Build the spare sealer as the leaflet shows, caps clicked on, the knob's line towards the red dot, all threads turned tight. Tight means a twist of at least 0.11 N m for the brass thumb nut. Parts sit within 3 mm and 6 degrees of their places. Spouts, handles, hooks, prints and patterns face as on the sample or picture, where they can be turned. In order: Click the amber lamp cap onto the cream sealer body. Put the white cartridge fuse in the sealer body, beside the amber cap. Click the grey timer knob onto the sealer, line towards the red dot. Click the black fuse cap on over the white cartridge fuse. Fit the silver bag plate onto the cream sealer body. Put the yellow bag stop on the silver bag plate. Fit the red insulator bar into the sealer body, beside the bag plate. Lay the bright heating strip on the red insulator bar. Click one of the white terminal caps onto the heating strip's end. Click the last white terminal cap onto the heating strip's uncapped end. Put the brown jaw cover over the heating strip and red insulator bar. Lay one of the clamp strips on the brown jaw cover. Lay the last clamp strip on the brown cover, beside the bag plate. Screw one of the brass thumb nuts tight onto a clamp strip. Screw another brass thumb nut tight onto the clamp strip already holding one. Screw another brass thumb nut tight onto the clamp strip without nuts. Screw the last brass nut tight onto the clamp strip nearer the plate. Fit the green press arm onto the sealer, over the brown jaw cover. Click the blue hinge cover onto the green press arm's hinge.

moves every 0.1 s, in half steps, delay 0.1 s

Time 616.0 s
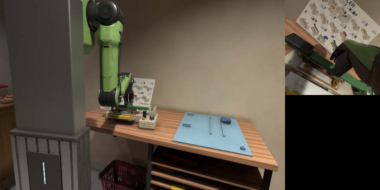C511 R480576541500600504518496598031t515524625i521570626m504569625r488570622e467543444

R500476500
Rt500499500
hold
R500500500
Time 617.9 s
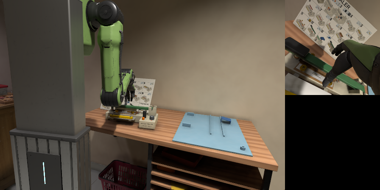C511 R483571540500600502522498597087t515494624i523594625m506597625r490541566e471543446

R599476503490540501500t500495499i500502500m500499500
R603476510493544500500t500496498i500498500m500497500
R606478517494544498500t500501499m500496500
R607480520494544498500
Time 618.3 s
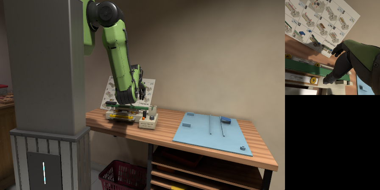C511 R502567541499600497548504588081t515497625i523593625m506593625r490541566e488541451

R608480518494544498500t500504500r500500501
R608480518495544497500i500497500m500498500r500499500
R608478514495542497500t500501500i500499500m501500500
R608476511495544497500t500502500m500501500
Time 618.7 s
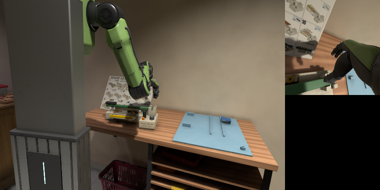C511 R524563545498600493573506568074t515502624i523590625m506590625r490540566e502535460

R607474508497544498500m500501500
R608474506497544498500t500501500r500501500
R608474504497544501500
R607474505497544501500
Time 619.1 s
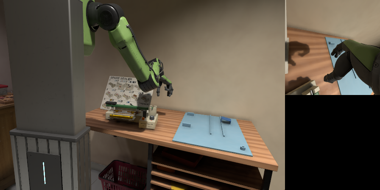C511 R546558547496599490591507542072t515503624i523590625m506591625r490540566e512527470

R608474504499542502500
R607474501502540501500
R602474498503538502500
R593476494505536503500
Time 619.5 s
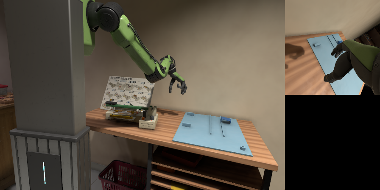C511 R568553548492599491599509512072t515503624i523590625m506591625r490541566e521516480

R577480493505530503500
R560482489505524503500
R534488491503516502500
R515494495
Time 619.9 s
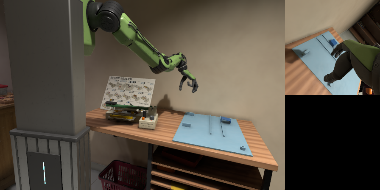C511 R584549547487599497599513490072t515503624i523590625m506591625r490541566e526505487

R501500498
hold
hold
hold
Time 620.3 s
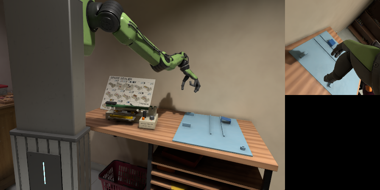C511 R586548546487599498598513487072t515503624i523590625m506591625r490541566e527503488

R500502500
R500508500e501510498
R498522499e501522498
R498536499e498536499
R500546500e498542499
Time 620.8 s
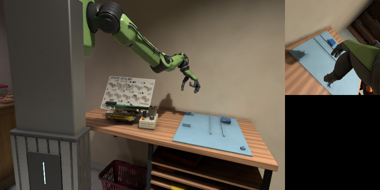C511 R586550546487599498598513487072t515503624i523590625m506591625r490541566e527505488

R500554500e498546499
R499550502e498546499
R499546502e500546500
R500546500e500546500
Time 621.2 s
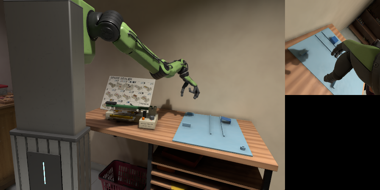C511 R586561546487599498598513488072t515503624i523590625m506591625r490541566e526515488

R500546500e501546498
R500544500e501546498
R500542500e500546500
R500542500e500546500
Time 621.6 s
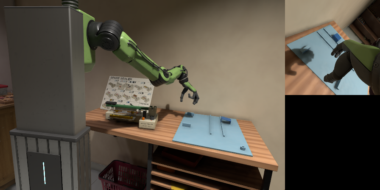C511 R586570546487599498598513488072t515503624i523590625m506591625r490541566e526524488

R500546500e500546500
R500546500e500546500
R500542500e500546500
R499532502e503542499
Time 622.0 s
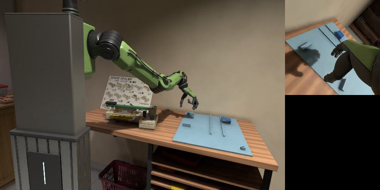C511 R586580546487599498598513488072t515503624i523590625m506591625r490541566e526534488

R500516500
R498504499
hold
hold
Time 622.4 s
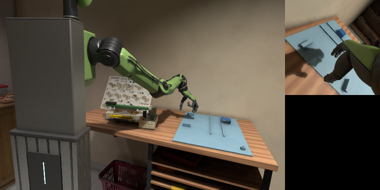C511 R586584546487599498598513487072t515503624i523590625m506591625r490541566e527539488

hold
B500500499
B500500489
R500500500 B500500472
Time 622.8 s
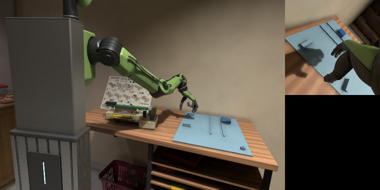C511 R586584546487599498598513487072t515503624i523590625m506591625r490541566e527539488

R502500497 B500500455
B500500448
B500500454
B500500471
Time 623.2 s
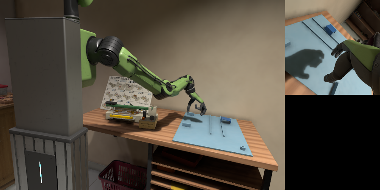C511 R597584528487599499596513477072t515503624i523590625m506591625r490541566e532539476

B503500487
R497500505 B509500489
B519500476
R502502501 B529499457
